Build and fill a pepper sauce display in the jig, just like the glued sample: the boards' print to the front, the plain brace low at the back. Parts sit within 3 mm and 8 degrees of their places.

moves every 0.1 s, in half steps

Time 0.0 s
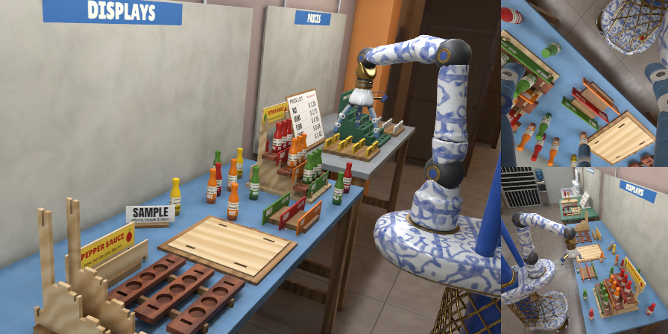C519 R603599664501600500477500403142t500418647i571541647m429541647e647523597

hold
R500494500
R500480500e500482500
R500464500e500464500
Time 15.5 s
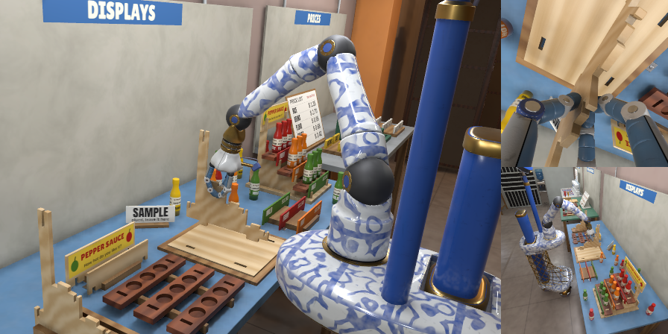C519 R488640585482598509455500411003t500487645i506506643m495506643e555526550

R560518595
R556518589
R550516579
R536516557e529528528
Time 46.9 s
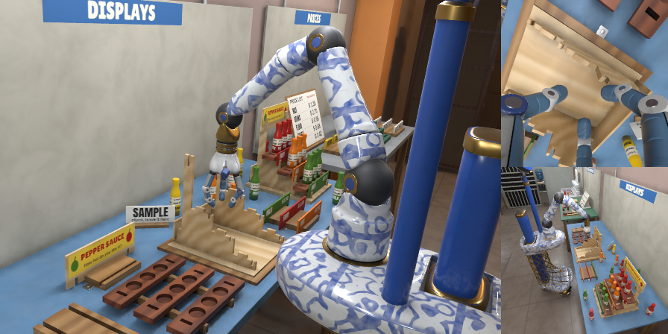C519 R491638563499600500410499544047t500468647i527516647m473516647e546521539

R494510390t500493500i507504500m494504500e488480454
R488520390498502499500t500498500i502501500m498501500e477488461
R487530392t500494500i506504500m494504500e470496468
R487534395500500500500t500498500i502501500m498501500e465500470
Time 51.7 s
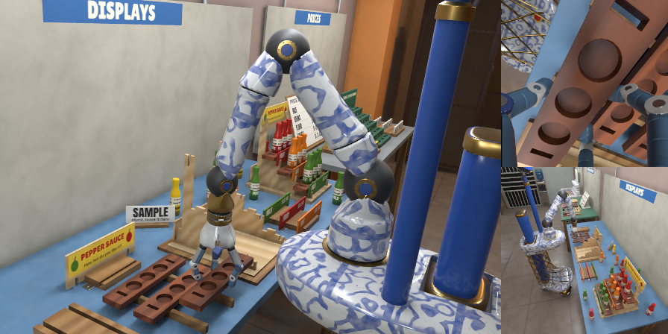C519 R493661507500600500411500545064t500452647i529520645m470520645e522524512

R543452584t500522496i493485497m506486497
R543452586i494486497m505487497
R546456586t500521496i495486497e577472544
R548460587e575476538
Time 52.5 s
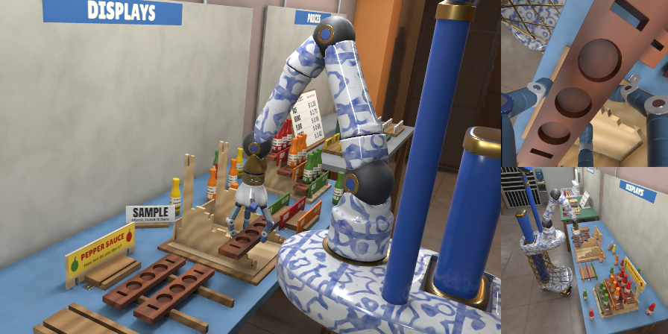C519 R512650544499600500411499545064t500452647i529520646m469520646e549515530

R534528597
R532534598
R528534589
R522534577501502498500
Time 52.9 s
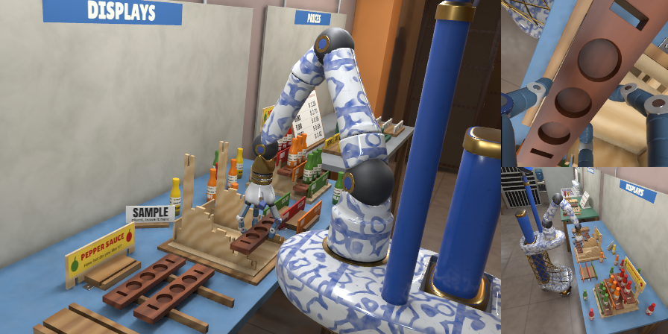C519 R518657563499600499411500545064t500452647i530520646m469520646e552522543

R513532557
R504528537501500498500
R499518517
R499508504
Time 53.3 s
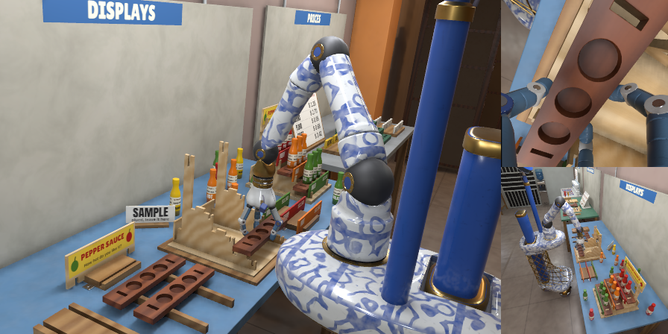C519 R519662570500600499411501545064t500452647i530520646m469520646e552527550

hold
hold
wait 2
R492502507499502502500
R486506511
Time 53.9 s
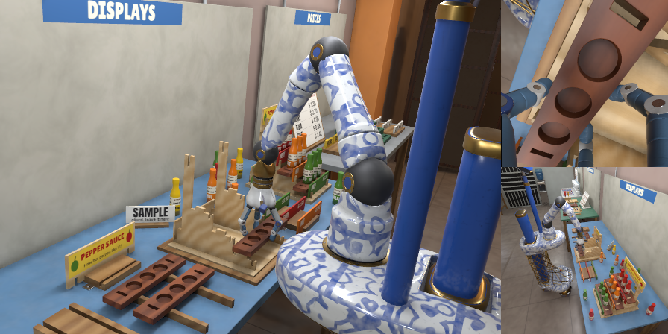C519 R519663570500600500411500545064t500452647i530520646m469520646e551528550

R487510510499502502500
R493512505
R499514502
R500514500
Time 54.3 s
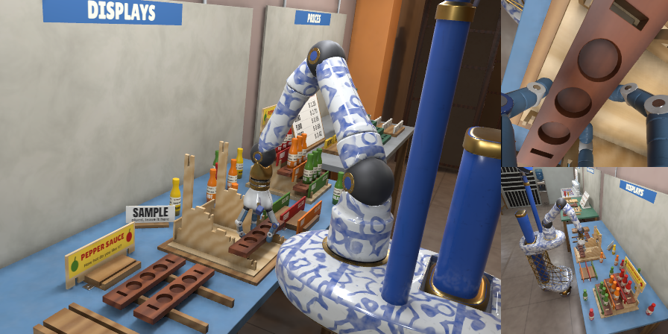C519 R517665572499600499411500546064t500452647i530520646m469520646e550530552

R498512499
R498512499
R500516500
R502520501
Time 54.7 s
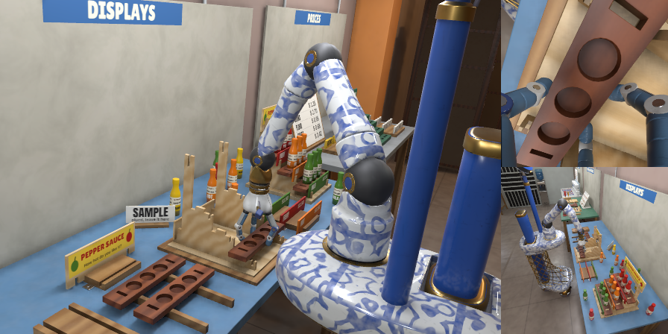C519 R517668572499600499411500546065t500451647i530519646m469520646e548532554

R500514500t500523495m504486497
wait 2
Rt500518497i494493498m506493498
Rt500506500i499496500m501496500
Rt500499500i501500500m499500500
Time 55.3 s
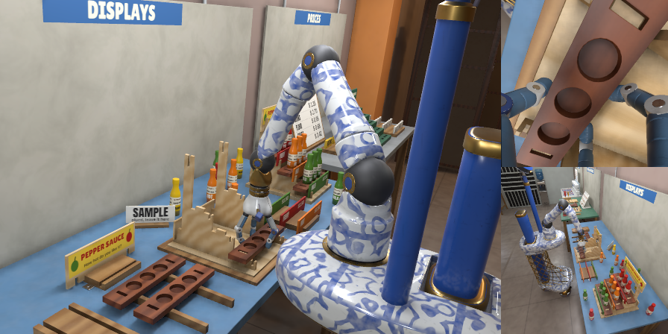C519 R517670572499600499411500546065t500451647i529520646m470520646e547533554

Ri502500500m498500500
Rt500499500i503500500m498501500
Rt500498500i503501500m497501500
Rt500495500i508503500m492503500
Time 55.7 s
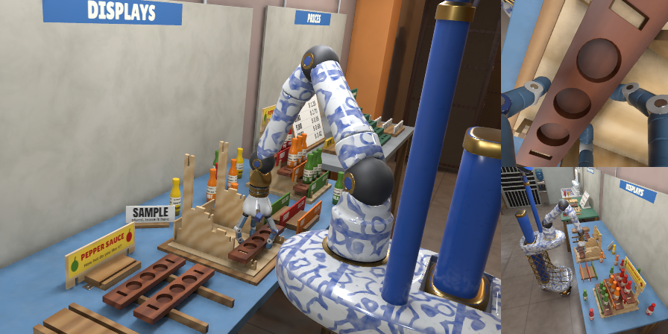C519 R517670572499600499411500546070t500448647i532521646m468522646e547533554

Rt500491499i517508500m483507500
Rt500494500i515506501m487505501
Rt500499500i509504501
Rt500503500
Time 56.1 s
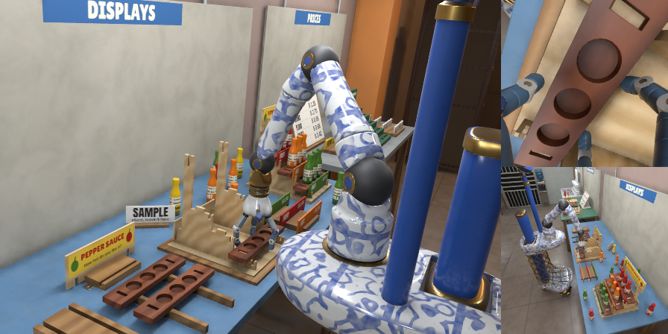C519 R517670572499600499411500546095t500441647i547527647m454527646e547533554

Rt500504500
Rt500503500
Rt500502500
hold
R500496500
R500478500
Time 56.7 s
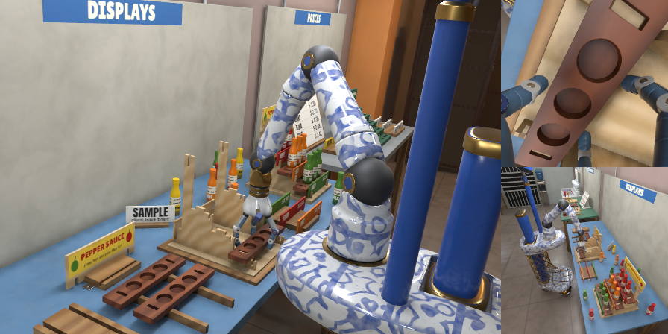C519 R517670572499600499411500546093t500446646i547528647m453527647e547533554

R500458500
R497440495
R493430484
R476430463
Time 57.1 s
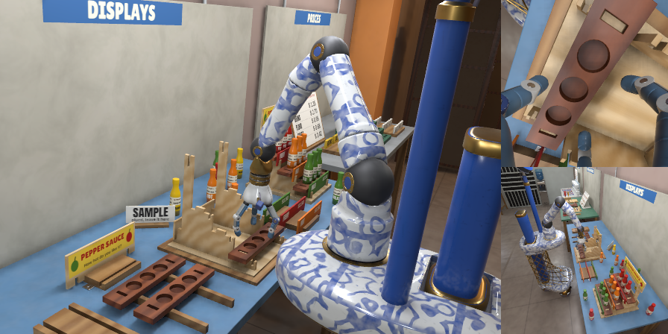C519 R516659570499600499411499546093t500446646i547528647m453527647e552526548

R463438441t500499500i501500500m499500500
R451454424
R444466416m498501500e480478455
R441478414t500499500e473488463
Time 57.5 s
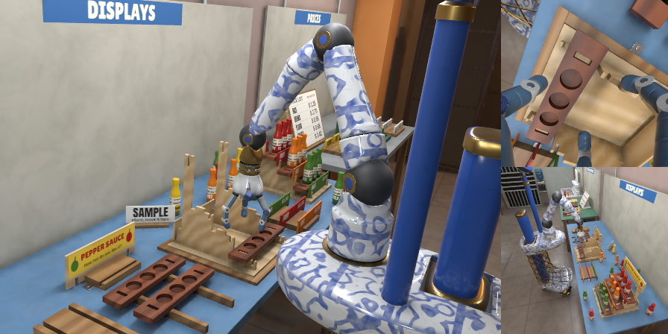C519 R507648556499600500411500546094t500445646i548527647m453527647e550519537

R437486413t500498500i502501500m498501500e466494465
R435492414e461500469
R434498416t500498500i502501500m498501500e456504472
R433504417500500500500e450512475
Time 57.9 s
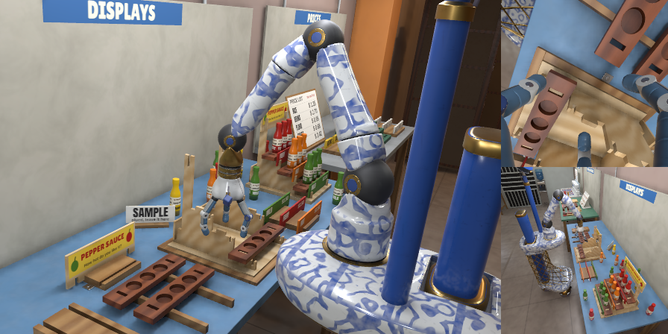C519 R494646538500600500411500546098t500443646i549528647m451528647e542518530

R430512418500498500500t500498500i502501500m498501500
R430522421
R434530423m499501500
R437542426
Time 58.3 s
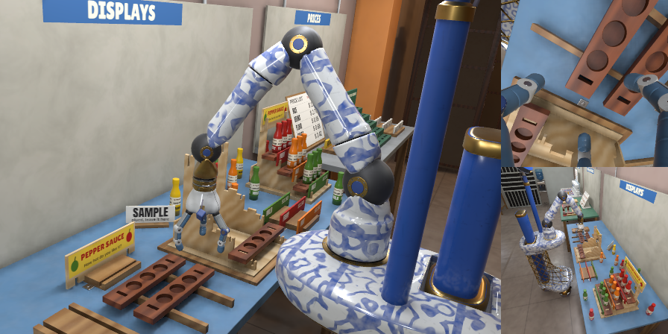C519 R479651522500600500411500546101t500441646i551529647m449529647e529523525

R441550429
R449556439
R459556449
R474546466
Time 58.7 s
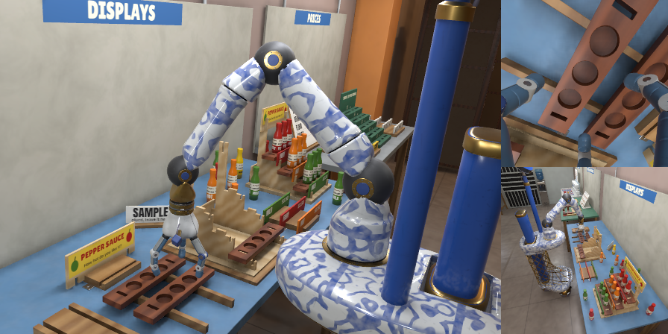C519 R469662509501600500411501546101t500441646i551529647m449529647e515533519

R485534483
R495518493
hold
R500500500500498500500
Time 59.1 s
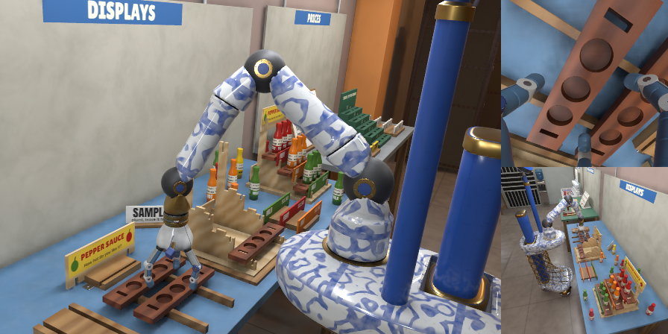C519 R467667506500600500411500546101t500441646i551529647m449529647e511536517

hold
R500500500500500500500
R502502501
R502516501
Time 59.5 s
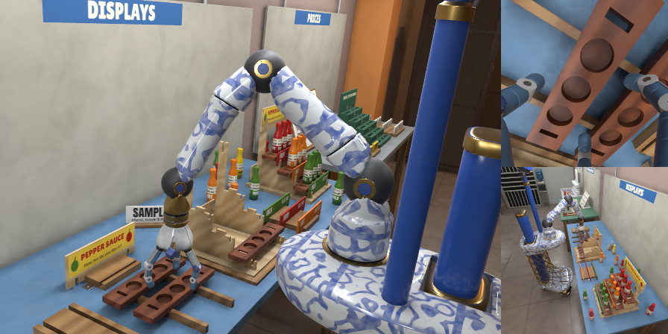C519 R467667506500600500411500545101t500441646i551529647m449529647e511537517

R500534500
R500540500
R500536500
R502522501
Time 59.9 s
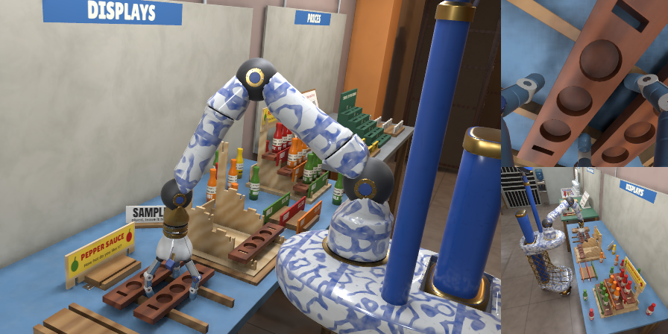C519 R467674506500600500411500545101t500441646i551529647m449529647e507541517

hold
Ri500501500
Rt500506500i495498500m505497500
Rt500512500i491495500m510494500
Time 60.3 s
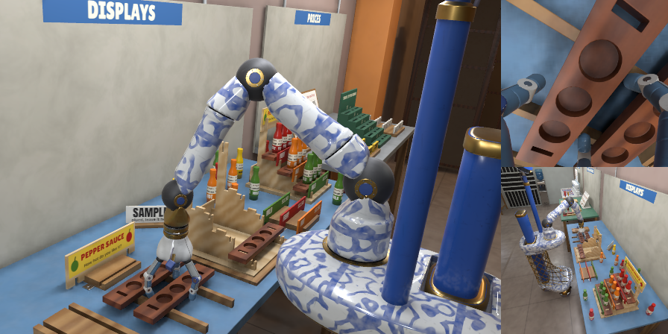C519 R467674506499600500411499545099t500444647i551528647m449529646e507541516

Ri489494500m511494500
Rt500508500i489494500m512494500
Rt500492500i491495500m512494501
Ri496497500m501500500
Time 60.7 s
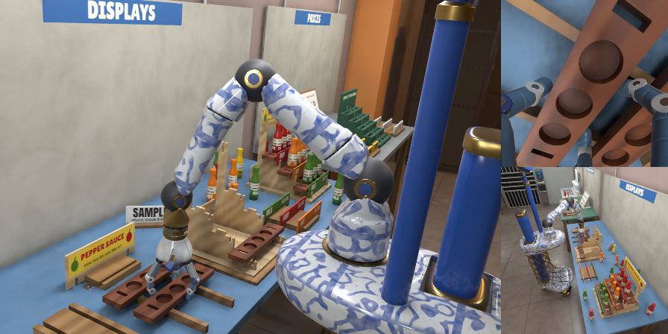C519 R467675506500600500411500545078t500448647i538522647m461523647e507542517

Rt500501500i500499500m500499500
Rt500518498i488493497m513492497
Rt500530495i474485491m528484491
Rt500532491i466480485m535480485
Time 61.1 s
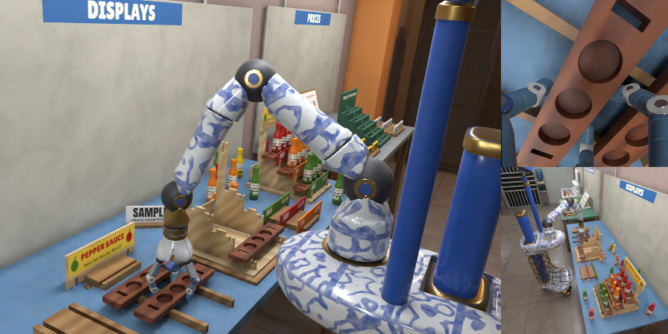C519 R467675506500600500411500545060t500453646i526521644m474521644e507542517

Ri476481489m523481490
Rt500530493i490482495m508482496
Rt500524495i508485501m491486502
Rt500519497i505492502m495492502
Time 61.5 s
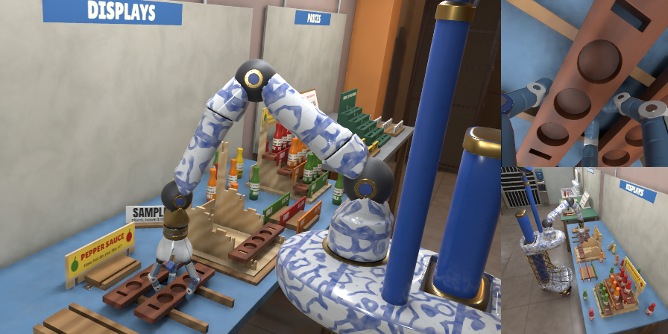C519 R467675506500600500411500545050t500452647i516520642m484520642e507542517

Rt500515498i508494502m492494502
R500488500t500511499i512496503m488496503
R500470500t500509499i512497502m488497502
R502450504t500507500i510497502m490498502
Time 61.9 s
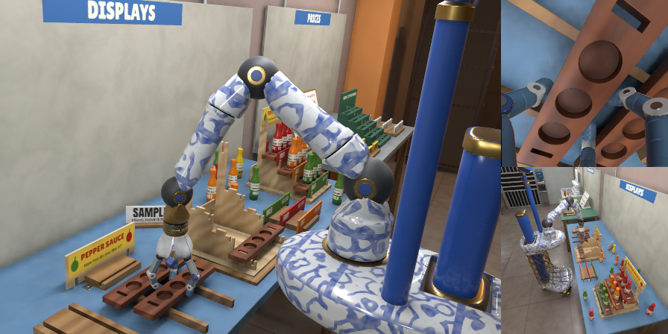C519 R467671506500600500411500545061t500452647i526522645m474522645e508540517

R504436514t500506500i506498501m494498501
R515430533t500508499i496495498m504495498e550456527
R528432554t500512499i488493496m512493496e558454537
R541438570t500514498i485493495m515492495e564456539
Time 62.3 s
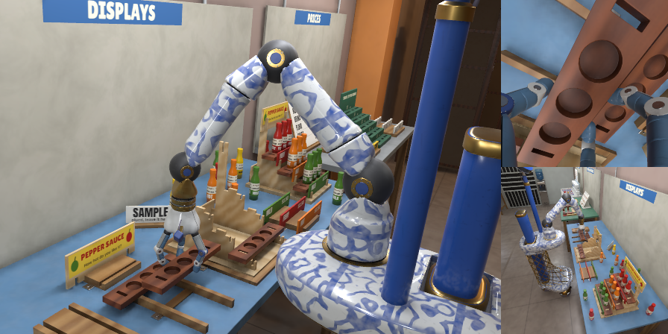C519 R471657514500600500411500545060t500453647i524522645m475522644e518531521

R548444575m513493496
R554448577t500515498i501491500m499491500
R558450575t500512498i510492502m491492502
R559454576t500510498i513493502m487493502
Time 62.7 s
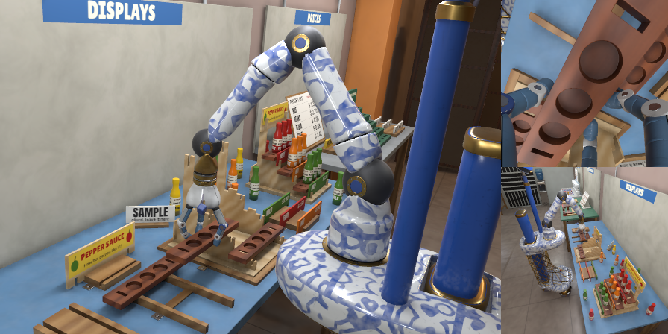C519 R482647530499600500411500545058t500453647i523522645m477522645e533522527

R560460579t500508499i512494502m488495502
R556468584t500508499i506497500m494497500
R551478590t500512499i498495499m501495499
R547490595t500516498i490491497m509491497
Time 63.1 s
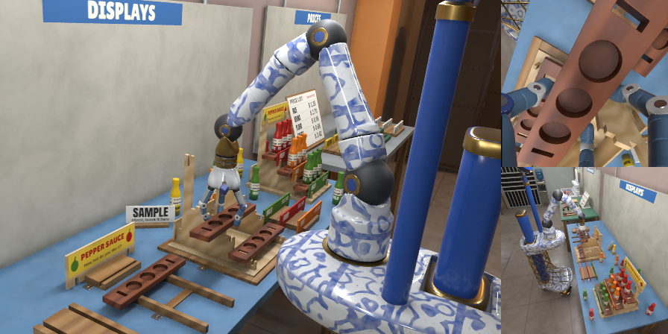C519 R493641548500600500411500545065t500452647i530522646m470522646e545518531

R542502598t500521496i485487494m515487494
R536512599i487487495m514487495e522520549
R532520598t500519496i491488496m508490497
R527526591t500517497i500490499m499491500
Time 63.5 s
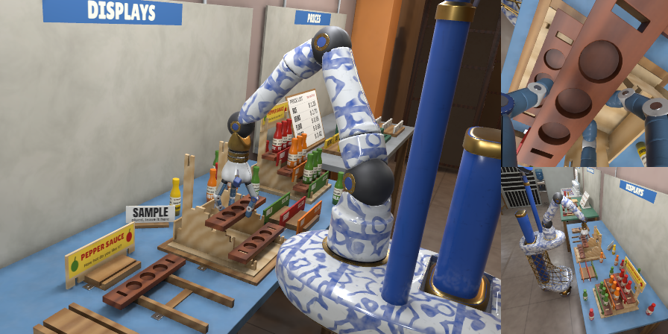C519 R501644568500600499411500545057t500453647i522521644m477521644e550521541

R518528579t500514498i505492501m494492501
R509528559t500511498i508493501m492493501
R504524537t500510499i509493501m491494501
R500518516t500509499i509494501m492495501
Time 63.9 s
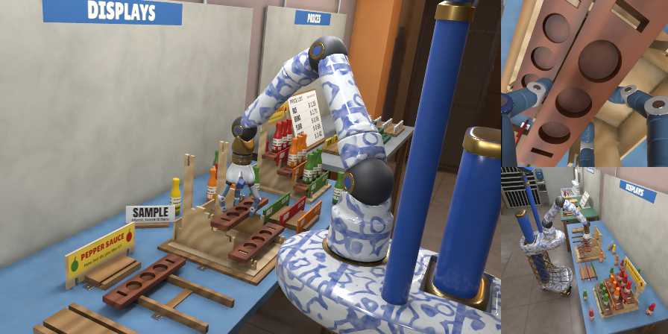C519 R502649579500600499411501545064t500452647i529521646m471521646e550527549

Rt500512498i499494499m501495499
Rt500516498i491492497m509492497
Rt500521496i483489494m516488494
hold
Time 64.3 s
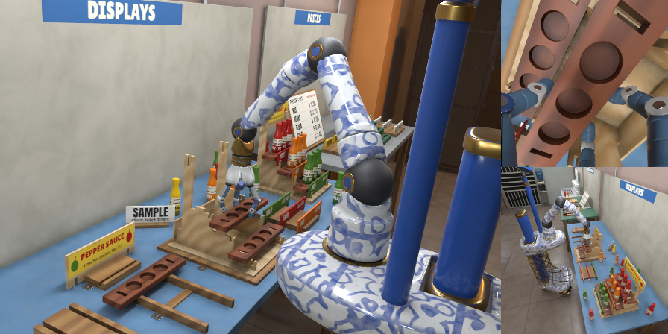C519 R502650579500600500411500545059t500453647i525521645m475522645e550528549

R495500503502500501500t500519497i489488496m509489497
R489504507502502504500t500516497i499491499m502490499
R488508508t500513498i505492501m497493501
R493510505t500511498i507493501m494494500
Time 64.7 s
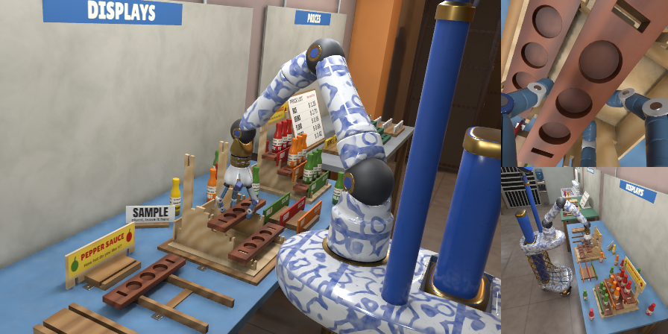C519 R500651580498600500411498546059t500453647i524522645m476522645e549529550

R496512502t500509499i508494501m493494501
R498512499t500509499i508495501m491495501
R500512500t500510499i503494500m496494500
R500510500t500514498i496491498m504491498
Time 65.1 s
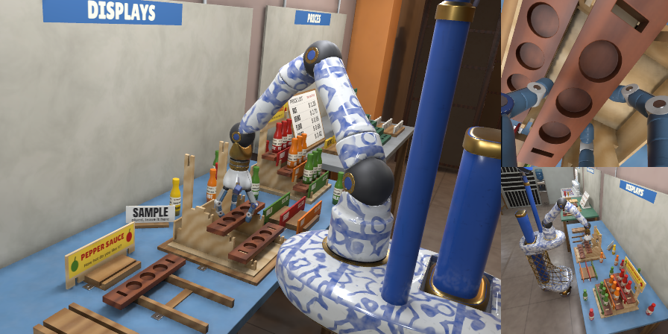C519 R500654580498600500411498546065t500452647i530521646m470522646e548530551

R500514500t500518497i489488496m512488496
R500518500t500519497i488488496m512488496
R500516500i489489496
R500508500502500501500t500518497i495490498m505490498
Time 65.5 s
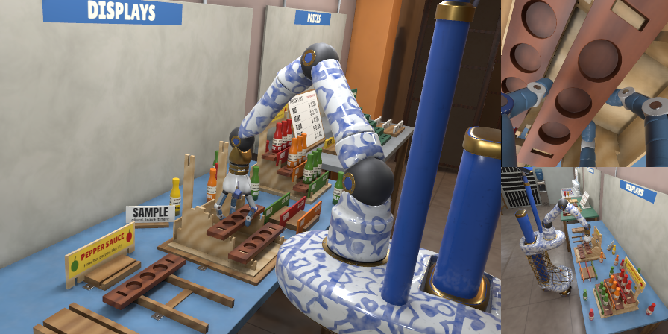C519 R500657580498600500411498546059t500452647i524520645m475521645e546532553

Rt500516498i500492499m501491499
Rt500514498i503493500m498492500
Rt500512499i504493500m497493500
Rt500506499i501497500m499497500
Rt500501500i499500500m501500500
Rt500499500i500501500m499500500
Rt500499500i501500500m499500500
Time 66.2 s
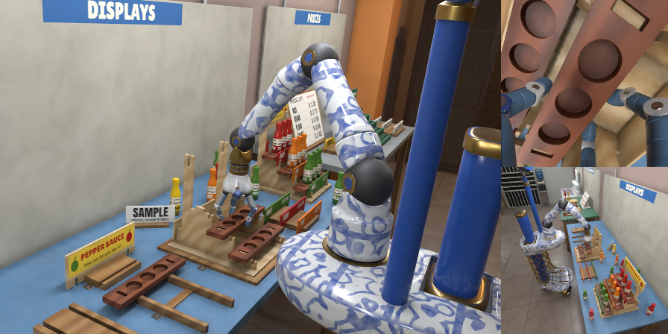C519 R500657580498600501411498546062t500450647i525522645m474522645e546532552

Rt500498500i502500500m498500500
Rt500498500i503501500m497501500
Rt500492500i515505501m485505501
Rt500491500i520506501m480506501
Rt500494500i517504501m484504501
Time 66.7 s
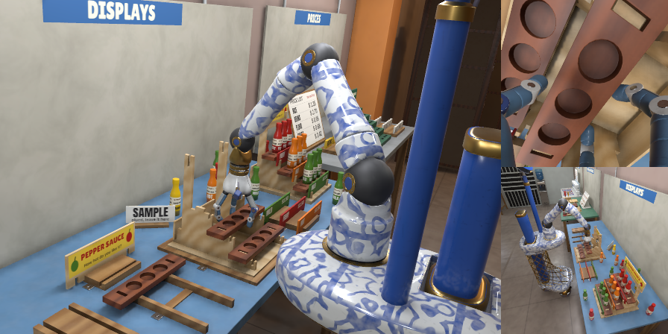C519 R500657580498600501411497546083t500443647i537526646m462526647e546532552

Rt500499500
Rt500503500m497500500
Rt500504500i502500500
Rt500504500
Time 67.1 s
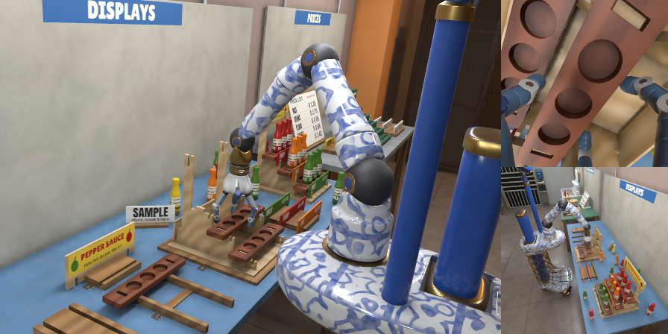C519 R500657580498600501411497546093t500443647i546527646m454527647e546532552

hold
hold
R500478500
R500454500
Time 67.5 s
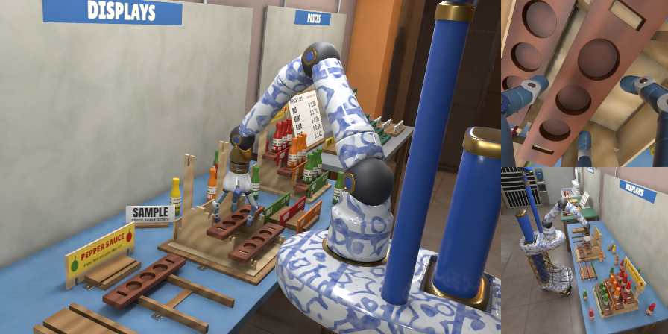C519 R500654581498600501411497546092t500446647i546527646m454527647e547531552

R496434492
R488426480t500499500i502501500m498501500
R473430457498500499500
R458438435t500497500i503501500m497501500
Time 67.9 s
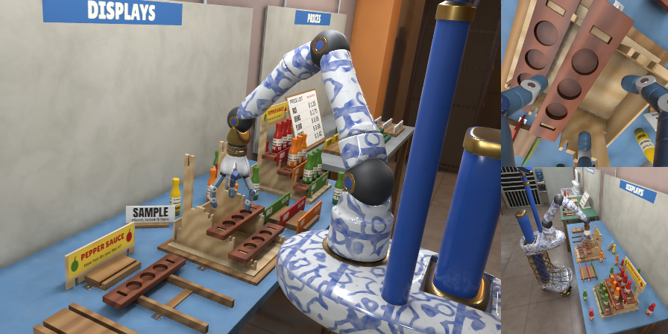C519 R496640574498600501411497546095t500445647i548528646m452528647e550524544

R449456417t500498500i502501500e487476459
R444472411t500498500i502501500m498501500e479486465
R439490410498500499500
R436504407t500498500m499501500
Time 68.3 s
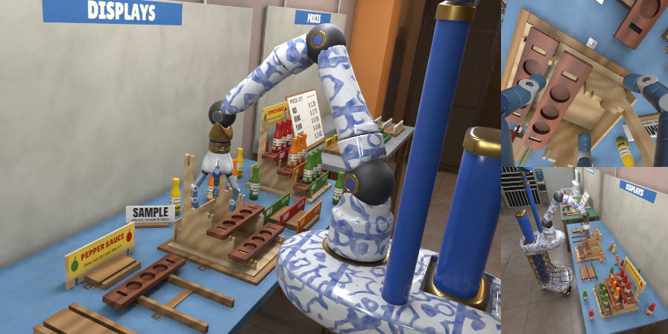C519 R484635556499600501411498546099t500443647i550529646m450529647e545520536

R434520410i501501500
R433532417m499501500
R429542425498498499500i501501500
R430548428
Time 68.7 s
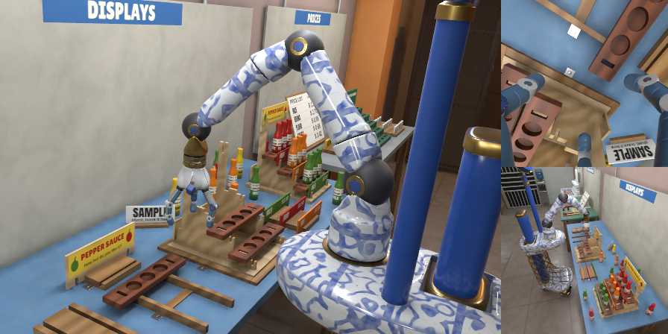C519 R470643539500600501411500545101t500441647i550529647m450529647e533524532

R429554432
R429558435
R429562438
R431562439e431562483
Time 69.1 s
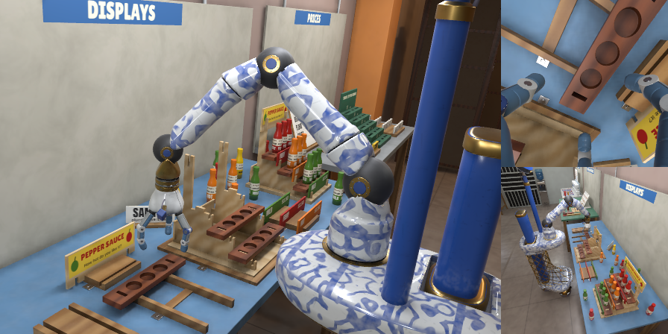C519 R455655526501600500411500545101t500441647i551529647m449529647e517535529

R438560447500500500500
R447554457
R464544471
R480530484
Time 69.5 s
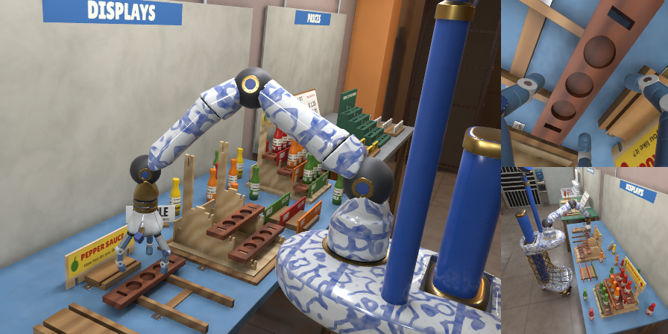C519 R446665517501600500411501545101t500441647i551530647m449529647e506547525

R493516497
hold
hold
R500498500
R500502500
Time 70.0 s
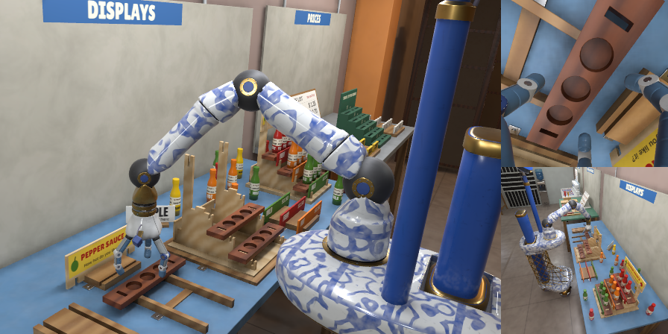C519 R445667517501600500411500545101t500441647i551530647m449529647e505549524

R500516500
R500532500
R500540500
R500536500
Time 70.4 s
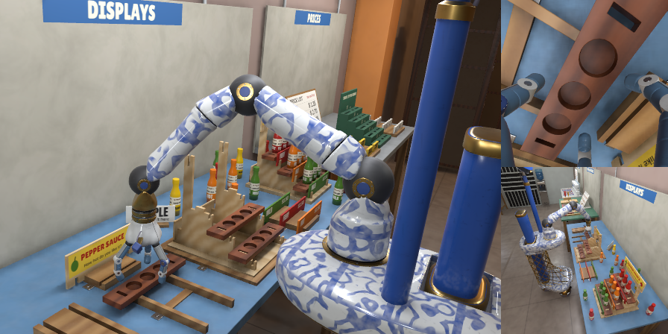C519 R445672517501600500411500545101t500441647i551530647m449529647e503552524

R501522498
hold
R502500501
Rt500503500i497498500m502499500
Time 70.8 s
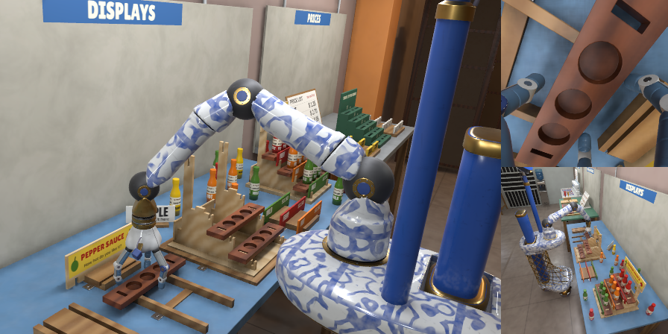C519 R445675517500600500411500545101t500441647i551530647m449529647e502554524

Rt500509500i493495500m507496500
Rt500512500i489494500m510494500
Ri489494500m510494500
Rt500505500i490495500m510494500
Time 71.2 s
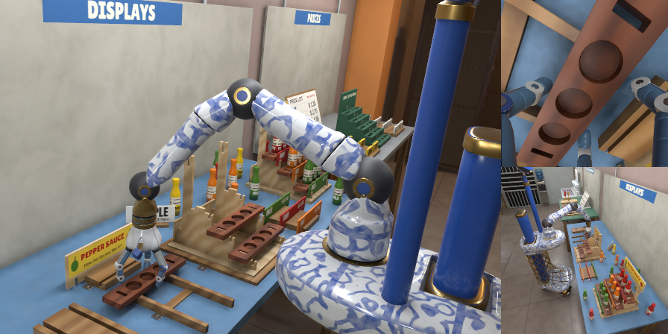C519 R445675517500600500411500545081t500452647i541524647m458524647e502554524

Rt500497499i495497499m505497499
Rt500510498i483489496m517489496
Rt500523495i473482490m528483490
Rt500527494i473482489m527482489
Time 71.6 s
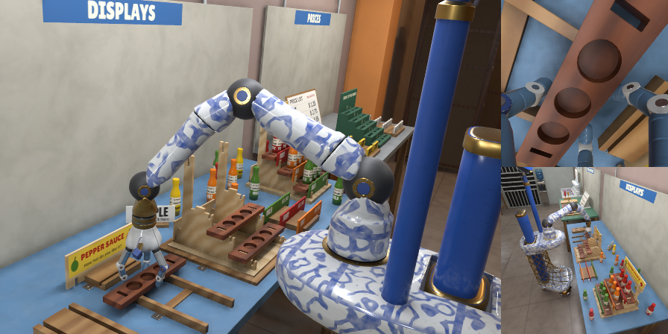C519 R445675517500600500411500545063t500451646i528520644m472520645e502554524

Rt500536490i478481490m522481490
Rt500529493i493483496m506483496
Rt500524496i495488498m504489498
Rt500518498i502491501m497492501
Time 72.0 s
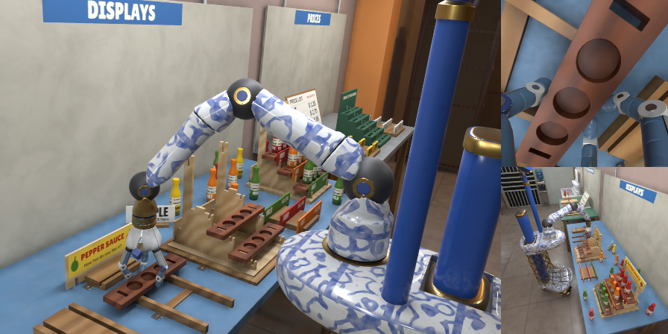C519 R445675517500600500411500545049t500451646i516519642m484518642e502554524

R500496500t500513499i508494502m492495502
R500480500t500511499i510495502m490496502
R502458501t500509499i511496502m489497502
R506434502t500507500i508497502m491497502
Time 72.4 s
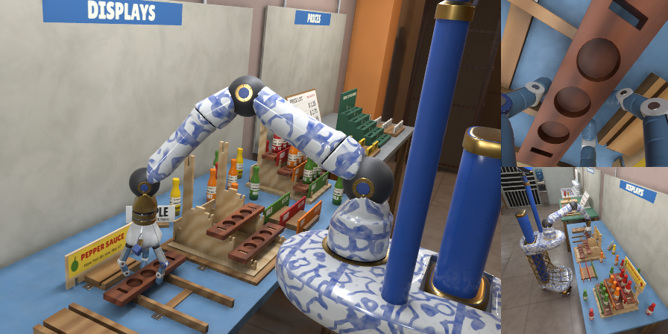C519 R446671517500600500411500545058t500450647i523520645m476520645e503551524

R513418506t500508500i502496500m498496500
R531410515t500511499i494494498m506494498
R545410526t500513498i490493496m511492496
R559416535i490493496m511493496
